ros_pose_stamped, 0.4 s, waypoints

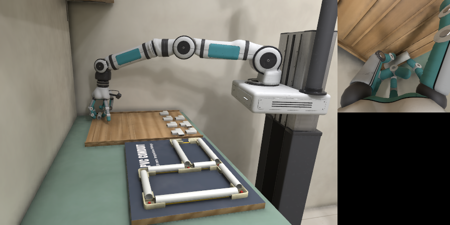R 821 -101 27, 8 2 -100, 97 23 8, 47, tips 0 -5 144, 111 -36 130, 26 36 147, -27 36 147, 20 6 93. Base. Camera 468 1034 387, 1 -96 -28, -100 -1 3
pose: {position: {x: 0.8211, y: -0.1006, z: 0.0267}, orientation: {x: 0.621, y: 0.783, z: 0.030, w: 0.024}}
gripper: {position: 0.0467}
thumb: {thumb_x: 0.0000, thumb_y: -0.0046, thumb_z: 0.1439}
index: {index_x: 0.1106, index_y: -0.0362, index_z: 0.1298}
middle: {middle_x: 0.0262, middle_y: 0.0362, middle_z: 0.1466}
ring: {ring_x: -0.0265, ring_y: 0.0361, ring_z: 0.1467}
little: {little_x: 0.0197, little_y: 0.0064, little_z: 0.0931}
base: {forward: 0.0000, left: 0.0000, turn_left: 0.000}

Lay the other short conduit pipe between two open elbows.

pose: {position: {x: 0.8210, y: -0.1006, z: 0.0267}, orientation: {x: 0.621, y: 0.783, z: 0.030, w: 0.024}}
gripper: {position: 0.0181}
thumb: {thumb_x: 0.0000, thumb_y: -0.0047, thumb_z: 0.1441}
index: {index_x: 0.1116, index_y: -0.0365, index_z: 0.1289}
middle: {middle_x: 0.0176, middle_y: 0.0240, middle_z: 0.1465}
ring: {ring_x: -0.0173, ring_y: 0.0238, ring_z: 0.1466}
little: {little_x: 0.0196, little_y: 0.0064, little_z: 0.0932}
base: {forward: 0.0000, left: 0.0001, turn_left: 0.000}
